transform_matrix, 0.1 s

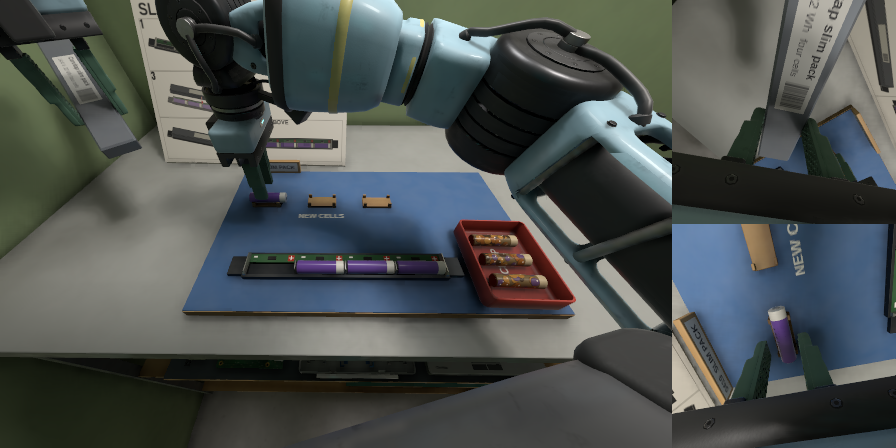R 561 38 60, 0 0 -100, -97 23 0, 30. L 616 230 179, 0 -1 -100, 48 -88 1, 39. Base. Head -13 49. Camera 238 -17 303, 64 -14 -75, -22 -98 0
right matrix: -0.229 -0.973 0.004 0.561 -0.973 0.229 -0.001 0.038 0.000 -0.004 -1.000 0.060; gripper: 0.030
left matrix: 0.878 0.479 0.002 0.616 0.479 -0.878 -0.014 0.230 -0.005 0.013 -1.000 0.179; gripper: 0.039
base: 0.000 0.000 0.000
head: -0.220 0.851

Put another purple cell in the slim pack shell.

right matrix: -0.236 -0.972 0.004 0.561 -0.972 0.236 -0.001 0.036 0.000 -0.004 -1.000 0.047
left matrix: 0.878 0.479 0.002 0.616 0.479 -0.878 -0.013 0.230 -0.005 0.013 -1.000 0.179; gripper: 0.026
